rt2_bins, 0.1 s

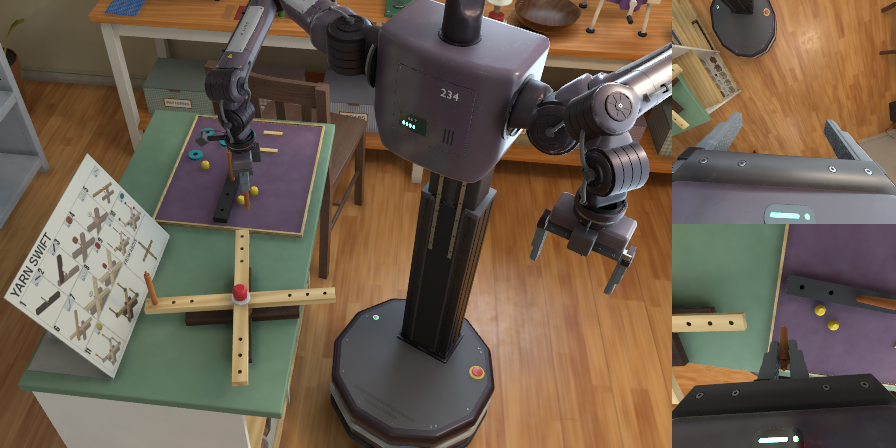R 219 -429 971, 0 0 -100, -74 -67 0, 12. L 331 360 1291, 0 0 -100, 0 100 0, 110. Base. Camera 1098 418 2084, -58 -38 -72, -56 83 1

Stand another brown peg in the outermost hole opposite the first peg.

0 134 146 129 128 128 117 255 128 128 128 128 128 128 0 128 128 128
